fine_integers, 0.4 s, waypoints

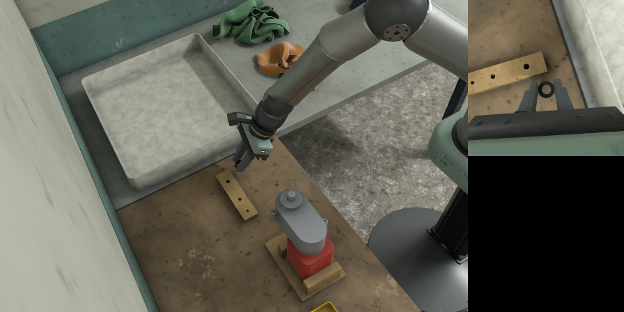R 550 -321 40, 50 -11 -86, -21 -98 1, 27. Camera 832 335 987, -23 -57 -79, -87 48 -9
55047,-32122,3950,29564,-3096,8096,2651

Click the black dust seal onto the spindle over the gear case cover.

55080,-24242,17055,30031,-1217,8196,21
